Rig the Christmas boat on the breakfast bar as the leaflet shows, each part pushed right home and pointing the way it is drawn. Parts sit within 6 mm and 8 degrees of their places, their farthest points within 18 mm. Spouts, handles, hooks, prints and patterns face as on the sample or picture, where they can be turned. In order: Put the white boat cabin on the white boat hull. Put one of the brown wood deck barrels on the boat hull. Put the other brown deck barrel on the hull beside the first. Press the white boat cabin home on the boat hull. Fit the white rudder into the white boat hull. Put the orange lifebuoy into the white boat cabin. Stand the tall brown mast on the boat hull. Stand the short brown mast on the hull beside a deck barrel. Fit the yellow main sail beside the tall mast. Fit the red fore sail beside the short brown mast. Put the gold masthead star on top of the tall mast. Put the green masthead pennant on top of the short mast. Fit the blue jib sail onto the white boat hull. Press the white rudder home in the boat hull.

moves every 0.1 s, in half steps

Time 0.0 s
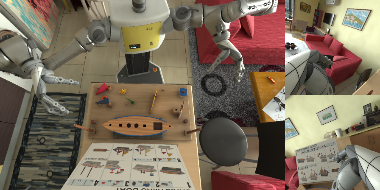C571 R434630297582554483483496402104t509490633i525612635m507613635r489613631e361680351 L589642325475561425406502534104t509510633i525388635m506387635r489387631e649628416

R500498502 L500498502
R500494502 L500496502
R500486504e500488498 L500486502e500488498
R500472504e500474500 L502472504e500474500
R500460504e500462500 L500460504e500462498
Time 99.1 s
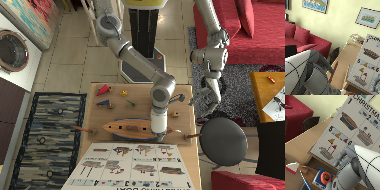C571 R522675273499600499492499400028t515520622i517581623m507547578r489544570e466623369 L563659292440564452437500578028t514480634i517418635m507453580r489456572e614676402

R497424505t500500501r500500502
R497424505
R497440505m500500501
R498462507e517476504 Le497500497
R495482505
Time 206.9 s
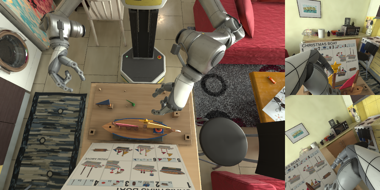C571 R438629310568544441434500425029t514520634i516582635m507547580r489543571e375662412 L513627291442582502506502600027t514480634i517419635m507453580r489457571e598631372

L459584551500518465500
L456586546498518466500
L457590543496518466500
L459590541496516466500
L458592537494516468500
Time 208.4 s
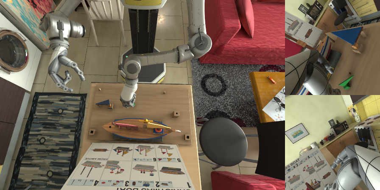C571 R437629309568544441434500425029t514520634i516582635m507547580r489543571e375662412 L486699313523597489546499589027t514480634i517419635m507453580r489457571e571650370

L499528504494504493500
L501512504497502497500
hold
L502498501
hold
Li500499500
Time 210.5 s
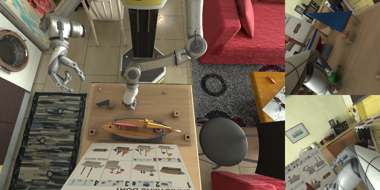C571 R438629309568544441434500425029t514520634i516582635m507547580r489543571e375662412 L488715312527595486549499587005t516466634i517436636m507453580r489457571e570658373

Lt501496500i501505500
Lt500492498i501509497
Lt502476491i504523489m500500497r500500498
Lt505463482i507535480r500500497
L502494501t505461480i508536479m500500497r500500497
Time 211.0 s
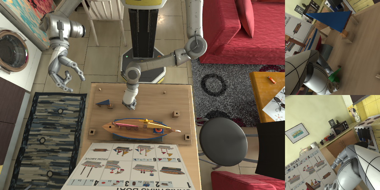C571 R438629309568544441434500425029t514520634i516582635m507547580r489543571e375662412 L488715312527595486549499587002t516464634i518439635m507453577r489456568e570658373

L503490503498502500500t505460480i507536479m500500497r500500497
L505484503498510500500t505461480m500500497r500500497e511486495
L507482502500518500500t505461480m500500497r500500497e521478493
L509480504500528502500t505461480m500500497r500499497
L512482505500534502500t505462480m500500497r500499497
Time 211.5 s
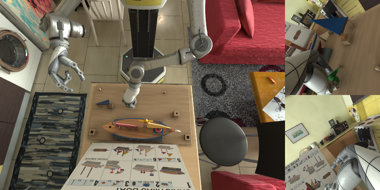C571 R437629309568544441434500425029t514520634i516582635m507547580r489543571e375662412 L488712313525595482560500580001t516463634i518438635m507452573r489456564e575654372

L517484504500536500500t505462481m500500497r500499497
L519488503500536500500t505462481m500500497
L519492503500536502500t505462481m500500497r500499498
L521494503502536501500t505462481m500499497r500498499
L522494505502538500500t505462481
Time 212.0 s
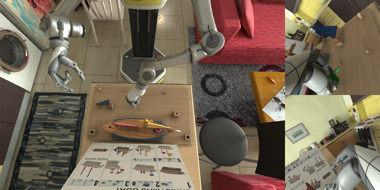C571 R438629309568544441434500425029t514520634i516582635m507547580r489543571e375662412 L493709313517595474585499553001t516463634i518438635m507451568r489454560e586648372

L522492505500538500500t505462481
L523494503500536502500t505462481
L523496503502536501500t505462481e521454495
L524498504502538500500t505462481e517448494
L524496504500538500500t505462481e510442491
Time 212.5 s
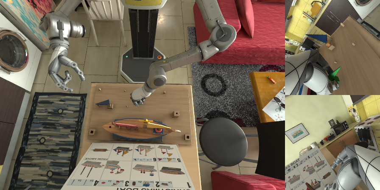C571 R438629309568544441434500425029t514520634i516582635m507547580r489543571e375662412 L498709313507595470598499521002t516463634i518438635m507451567r489453560e594638372

L523498503502536500500t505462481e502440489
L523498503502536500500t505462481i507538478e496440491
L521500503502536500500t505462481e489452490
L521500503500536500500t505462481e490468494
L519504503500536500500t505462481
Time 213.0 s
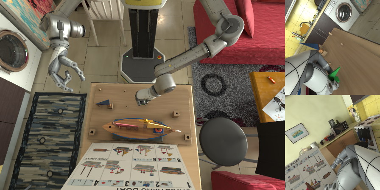C571 R438629309568544441434500425029t514520634i516582635m507547580r489543571e375662413 L503709313498595469600499491002t516462634i518438635m507451567r489453560e595625370

L517504504502536500500t505462481
L514512507502536500500t505462481
L509512504502532500500t505462481
L505514505502522500500t505462481
L503510503500512500500t505462481
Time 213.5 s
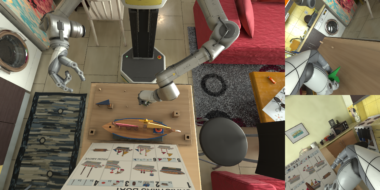C571 R438629309568544441434500425029t514520634i516582635m507547580r489543571e375662413 L505712313489595472593500462002t516462634i518438635m507451567r489453560e593632371

L503506503t505462481
L503502503500502500500t505462481
Lt505462481
Lt505462481
Lt505462481
Lt504470486i506531484
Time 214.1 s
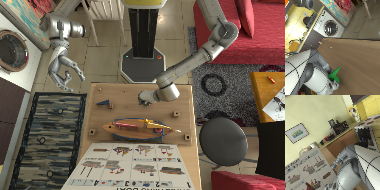C571 R438629309568544441434500425029t514520634i516582635m507547580r489543571e375662413 L506713313488595472592500461002t516463634i518438635m507451567r489453560e593634371

L500498502498498500500t503477491i504524489r499500499
L500502502498496500500t502483494i503518493
L502504501498494500500t502486496i503515495
L502506501496494501500t501489497i502512496
L502506501496496501500t501491497i501511496
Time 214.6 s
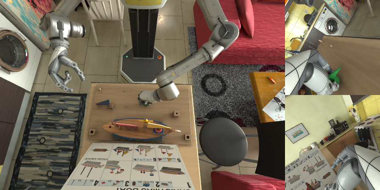C571 R438629309568544441434500425029t514520634i516582635m507547580r489543571e375662413 L505715313489595470593499464003t516464634i518438636m507451567r488453559e594634371

L500504502t501491498i500509497e496500499
L502502501t501492498i501508497r500500501
Lt501493498i501507498m500500501
Li501506498
Lt501494498m500501502r501501501
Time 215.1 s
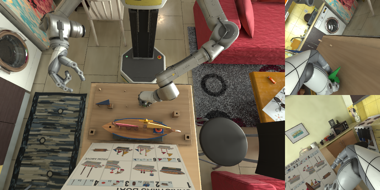C571 R438629309568544441434500425029t514520634i516582635m507547580r489543571e375662413 L506715313489595470594499465004t516464634i517437636m507451568r488453560e594633371

hold
Li501506498r500501502
Lm500500501
hold
L499500504t501495499m500500501
Lm500500501
Lr500500501
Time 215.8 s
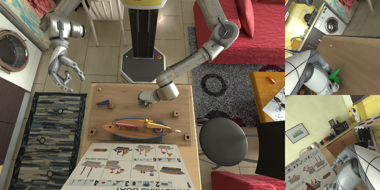C571 R438629309568544441434500425029t514520634i516582635m507547580r489543571e375662413 L505715313489595470594499465004t516465634i517438635m507452570r489455562e594633371

Lm500500501
hold
Lt501496499i501503499
Lt500499500i500501500
Lt500501500i500499500m500500499
hold
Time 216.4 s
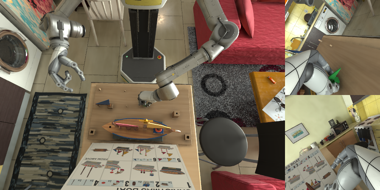C571 R438629309568544441434500425029t514520634i516582635m507547580r489543571e375662413 L505715313489595470594499465005t516466634i517438635m507452571r489455563e594633371

Li500499500
Lt500501500i500498500
Lt500502500i500496500
Li499496500
Li499496501
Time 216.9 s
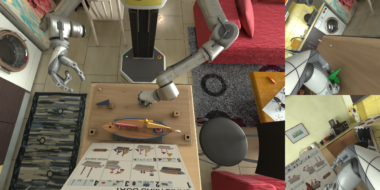C571 R438629309568544441434500425029t514520634i516582635m507547580r489543571e375662413 L505715313489595470594499465008t515469634i517436635m507452570r489455563e594633371

Lt500499500i499496501
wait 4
Rt500502500i500499500 L500496502t500501500i499496501
Rt501505500i500496500 L503492503t499504500i499490501m500501503r500501503
L503478505t499508500i499487500m500501506r500501505
Ri500496500 L504466509500498500500t498510500i500490500m500500505r500501505
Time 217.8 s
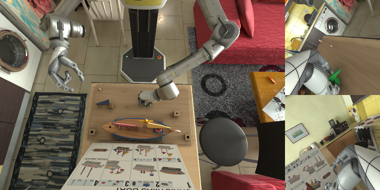C571 R438629309568544441434500425023t514524634i516579635m507547580r489543571e375662413 L505714313489595470594499465017t515472634i516424636m507453573r489456566e594632371

Rt500499500i500499500 L505456511504490499500t499508500m500499504r500501504
Rt500508499i501491499m500500499r500500499 L507452511508484498500m500500504
Rt500499500i500499500m500500501r500501500 L508452508514476497500r500500502e503454497
Rt500499500m500500501 L510454508516470496500m500500502e499448496
Rt500513497i501487497m500500499r500500499 L514454507518466498500
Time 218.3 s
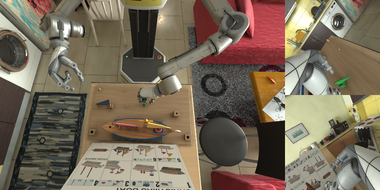C571 R438629309568544441434500425018t515526633i517575635m507547580r489544571e375662412 L507703315495597475598500478027t514480634i516419636m507453579r489456571e597620371

R503498503500498500500t500499500i499500500m500500499r500499500 L520454507518466498500
R509498504500494502500t500501500i500498500 L522458507518466500500
R517498504503488505500t499494502i499507502m500500501r500500501 L524458504518466500500
R533508502504478509500 L526460506517468502500
R545520499505470511500 L530460503517466502500e517464512
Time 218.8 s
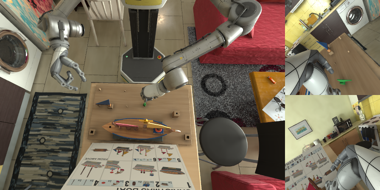C571 R441630310571548448441500419017t515527634i516574636m507547580r489543571e374660412 L513691317501600493599500513028t514480634i516419636m507453580r489456571e602609373

R553530497505466513500i500501500 L530462505517466504500e515466511
R555536497508464515500 L530462505518466506500e517470512
R555540497506464515500 L532462505518466506500
R555542497504464516500 L534464504516468506500
R555544497502464516500 L536464504516468508500
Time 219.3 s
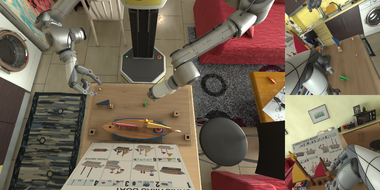C571 R456641309577559475470498405018t515526634i517575636m507547580r489543571e375655408 L521682318496600509590500543028t514480634i516419636m507453580r489456571e608600378

R555544499501464514500 L536464504516466508500
R555544499501464514500 L536466504515466509500
R555544497500464516500 L536466506513466511500e524474523
R555546497498464517500 L538466505513466511500
R553546497498466515500 L538466505513468511500
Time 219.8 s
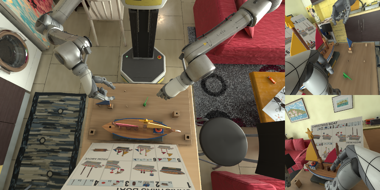C571 R470654309571570500504497400018t515526634i517575636m507547580r489543571e380652400 L530673319482597519572500569028t514480634i516419636m507453580r489456571e616592385

R553546497498466515500 L538468505512468514500
R553546497496464516500 L538468505512466514500
R553548499493464514500 L538468505510466516500
R551548500493466514500 L537470507510466516500
R550548502493466514500 L537470507508466515500e522476532
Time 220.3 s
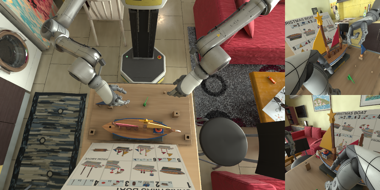C571 R484668309558579519536496407018t515526634i517575636m507547580r489543571e391651391 L539664320463591520548500588028t514480634i516419636m507453580r489456571e625587395

R550550502491466515500 L537470507508466515500e520474532
R548552503491466513500 L537468507506468517500e521478534
R546552503488466511500 L537470507504466517500e525490535
R546552503488466511500 L537470509504466517500
R544554504488466511500 L536472512504466517500
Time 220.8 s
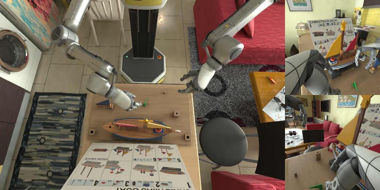C571 R496682309541587528564494424018t515526634i517575636m507547580r489543571e404653383 L549656321445583510518500598028t514480634i516419636m507453580r489456571e633582406

R541556506488464511500 L537474509503466520500
R535556508488466509500 L535474508501466520500
R527552510487470507500 L535472508498466519500
R519546510487474505500 L533472508498466519500
R510534508491480504500 L531472511498468519500
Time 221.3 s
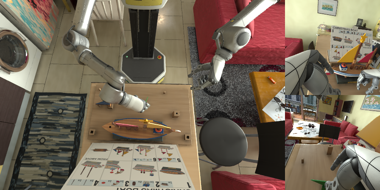C571 R504697311526593528584493447018t515526634i517575636m507547580r489543571e416656379 L559648321432572491487500599028t514480634i516419636m507453580r489456571e646594419

R505520505495488503500 L529474509496468517500
R501506504 L520482507497476513500
L514488505498484509500
L503492503497492505500
L499496502499496502500
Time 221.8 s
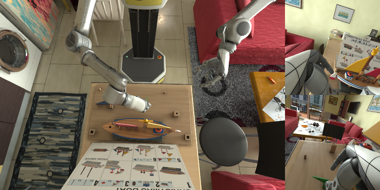C571 R505700311523594527587493452018t515526634i517575636m507547580r489543571e419656379 L564644322428565475468500595028t514480634i516419636m507453580r489456571e650599426

hold
hold
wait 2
R497498503 L497498503
R495498503 L495498503
R495498503
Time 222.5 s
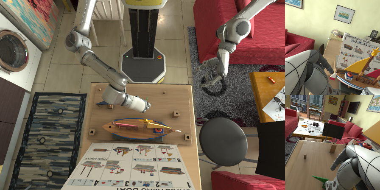C571 R505700311523594527587493451018t515526634i517575636m507547580r489543571e418656379 L564644322428564475467500595028t514480634i516419636m507453580r489456571e650599426

hold
hold
R499506504t500501500i499499500
R499514506t501505500i500495500
R501526506500502500500t501506500i500494500
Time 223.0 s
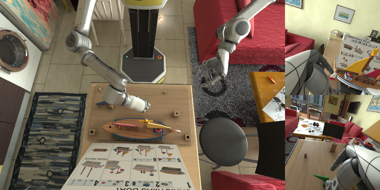C571 R505702311523594527587493451014t515529634i516572636m507547580r489543571e418657379 L564644322428564475467500595028t514480634i516419636m507453580r489456571e650599425

R502532508500504500500t501505500i501494500
R502532510t501504500i501494500
R502526508t501504500i501494500
R501520506t501504500i500494500 L497498503
R499512506t501504500i500494500
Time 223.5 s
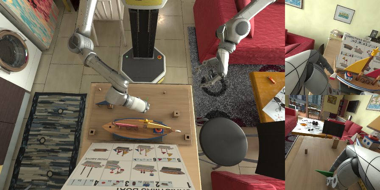C571 R506710313523594527586493450002t516536634i517562636m507547580r489543571e419661381 L564644322428564475467500595028t514480634i516419636m507453580r489456571e650599425

R499504504t500504500i500494500
Rt501504500i501493499
Rt501504500
Rt501504500
Rt500508497i501492497r500500499
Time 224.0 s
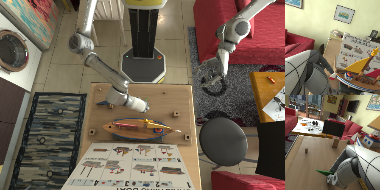C571 R506710313523594527586493450000t517540635i518557636m507547580r489543571e419662381 L564644322428564475467500595028t514480634i516419636m507453580r489456571e650599425

Rt502522490i504476489m500500497r500500497
Rt505535481i508464478r500500497
Rt505538479i508462476m500500496r500500497
Rt505537480m500500497r500500497
Rt504537480m500500497r500500497
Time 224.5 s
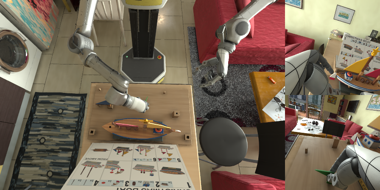C571 R506710313523594527586493450000t517543633i518555635m507547575r489543566e419662381 L564644322428564475467500595028t514480634i516419636m507453580r489456571e650599425

Rt504536480m500500497r500500497
R499492502500502498500t504536480m500500497r500501497e499492496
R497482503t504536480m500500497r500501497
R497462503500508500500t504536480m500500497r500501497
R494444501500516500500t504536480m500500497r500501498
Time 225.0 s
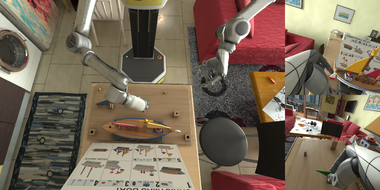C571 R506705313524594525584493446000t517543633i518555635m507547570r489545562e417660381 L564644322428564475467500595028t514480634i516419636m507453580r489456571e650599425

R491422498500524500500t504536480m500501497
R488408493500530500500t504536480r500502499
R485400487502534500500t504536480i508462475m500501499
R479398482502536500500t504536480
R471400476502536500500t504536480
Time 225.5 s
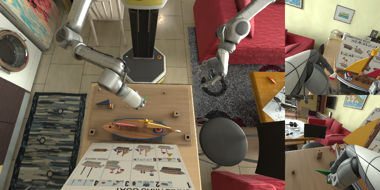C571 R502680309531593518565493424000t517543633i518555635m507548568r489547560e408652381 L564644322428564475467500595028t514480634i516419636m507453580r489456571e650599425

R469402473500534500500t504536480
R465406467500536500500t504536480
R462408462500536500500t504536480
R459414459502536500500t504536480
R454416454502536500500t504536480
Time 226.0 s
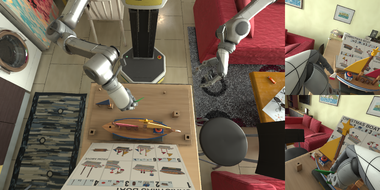C571 R494658299535593509539494408000t517543633i518555635m507548568r489547560e405640378 L564644322428564475467500595028t514480634i516419636m507453580r489456571e650599425

R451420452500536500500t504536480
R451424450500536500500t504536480e511450485
R450428446500536500500t504536480e513448486
R447432445500536500500t504536480
R448442447500534500500t504536480
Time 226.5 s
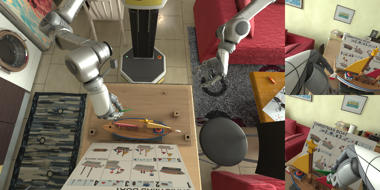C571 R479637282537593497504495400000t517543633i518555635m507548568r489547560e407627375 L564644322428564475467500595028t514480634i516419636m507453580r489456571e650599425

R453456452500530502500t504536480
R462478464500524502500t504536480
R475496475498518500500t504536480
R487508489498510500500t504536480
R493510498t504536480
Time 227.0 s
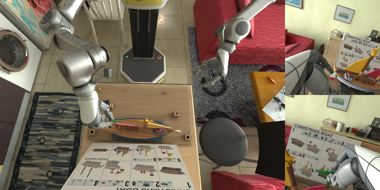C571 R473634274536593491487496401000t517543633i518555635m507548568r489547560e411622373 L564644322428564475467500595028t514480634i516419636m507453580r489456571e650599425

Rt504536480
Rt504536480
Rt504536480
R497498503500502500500t504536480
Rt504536481
Rt504536481
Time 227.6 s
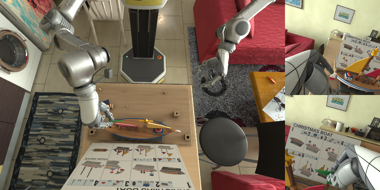C571 R472635274535593491486496401000t517543633i518555635m507548568r489547560e411623373 L564644322428564475467500595028t514480634i516419636m507453580r489456571e650599425

Rt504536480
R499502504498500500500t504536480
R499504506496502499500t504536480
R497508505494502499500t504536481
R497510505494502499500t504536481
R499512504t504536481
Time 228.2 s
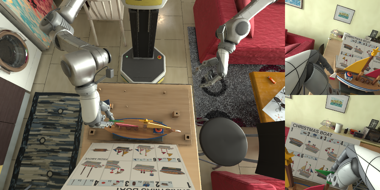C571 R473637274535593487485492401000t517543633i518555635m507548568r489547560e409625374 L564644322428564475467500595028t514480634i516419636m507453580r489456571e650599425

R499512504t504536481
R499512504t504536481
R499514502t504536481
Rt504535481i508461475
R498514500t504535481
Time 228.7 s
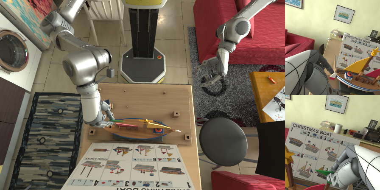C571 R473637275535592486485491402000t517543633i518555635m507548568r489547560e409627374 L564644322428564475467500595028t514480634i516419636m507453580r489456571e650599425

Rt504535481
Rt504535481
Rt504535481
R499508502t504535481
R499504502t504535481
R499498502500500500500t504535481
R497494503t504535481
R497494505501500498500t504535481
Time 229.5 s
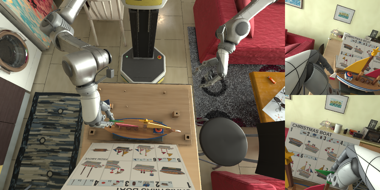C571 R472637274535593486484491402000t517543633i518555635m507548568r489547560e409627374 L564644322428564475467500595028t514480634i516419636m507453580r489456571e650599425

R499494504t504535481
R499496502501500498500t504535481
R499500502t504535481
R497506503502502500500t504535481
R497512503t504535481
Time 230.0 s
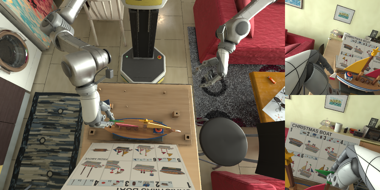C571 R473637275537592487484493402000t517543633i518555635m507548568r489547560e409626374 L564644322428564475467500595028t514480634i516419636m507453580r489456571e650599425

R497512503t504535481
R497516503t504535481
Rt504535481i508461474
Rt504535481
Rt504535481
Rt504535482
Rt504535482
R499510502t504535482
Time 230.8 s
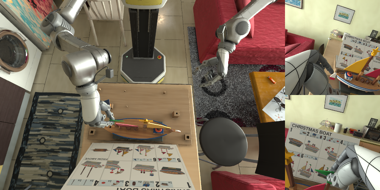C571 R473638275537592487484492402000t517543633i518555635m507548568r489547560e409627374 L564644322428564475467500595028t514480634i516419636m507453580r489456571e650599425

R499504502t504535481
R499498502500500500500t504535481
R497494505t504535481
R497494505t504535481
R497494505501500498500t504535481
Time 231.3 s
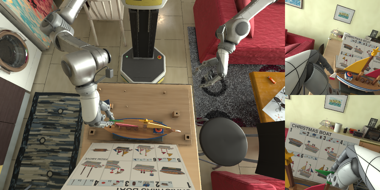C571 R472637275537592487483493402000t517543633i518555635m507548568r489547560e409627374 L564644322428564475467500595028t514480634i516419636m507453580r489456571e650599425

R497496503t504535481
R497500503t504535481
R497506503t504535481
R499512502t504535481
R497512503t504535481e502504500
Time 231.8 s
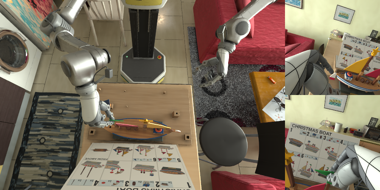C571 R473637275538592487484493402000t517543633i518555635m507548568r489547560e409627375 L564644322428564475467500595028t514480634i516419636m507453580r489456571e650599425

R497516503502500500500t504535481e502504500
Rt504535481e502502500
Rt504535481
Rt504535482
R498516500t504535482
R498514500t504535481
R498510500t504535481
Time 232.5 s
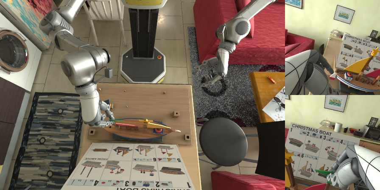C571 R472638275538592487484493402000t517543633i519555635m507548568r489547560e408626375 L564644322428564475467500595028t514480634i516419636m507453580r489456571e650599425

R499504502t504535481
R497498503500500500500t504535482
R497494503t504535482
R497494503500500498500t504535482
R497494503t504535481
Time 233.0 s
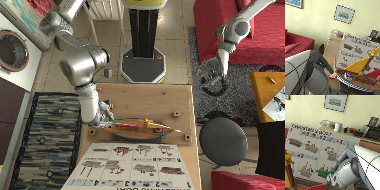C571 R472637275538592488483494402000t517543633i518555635m507548568r489547560e408626375 L564644322428564475467500595028t514480634i516419636m507453580r489456571e650599425

R494498501t504535481
R494500501t504535481
R496506501500502498500t504535481
R499510502t504535481
R499512502t504535481
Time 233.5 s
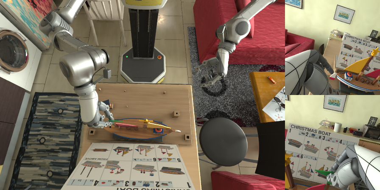C571 R472637275539591487483493402000t517543633i518555635m507548568r489547560e408627375 L564644322428564475467500595028t514480634i516419636m507453580r489456571e650599425

R499516502t504535481
Rt504535482
Rt504535482
Rt504535482
Rt504535482
Rt504535482i508461474
R499510502t504535482
R499504502t504535482
